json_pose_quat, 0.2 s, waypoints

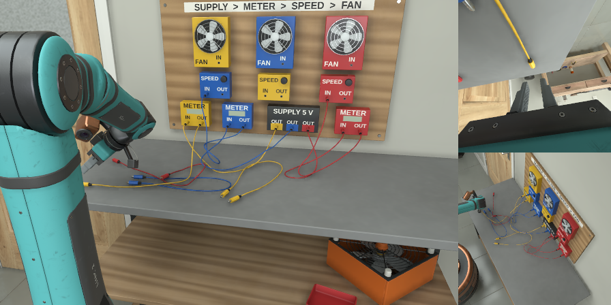R 389 432 66, -31 69 -66, -91 -42 0, 24. Camera -182 -471 499, 76 53 -37, 57 -82 -2
{"arm": {"position": [0.389, 0.432, 0.066], "rotation": [0.225, -0.767, 0.491, 0.347], "gripper": 0.024}}

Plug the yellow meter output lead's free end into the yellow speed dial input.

{"arm": {"position": [0.387, 0.436, 0.056], "rotation": [0.223, -0.767, 0.489, 0.350]}}
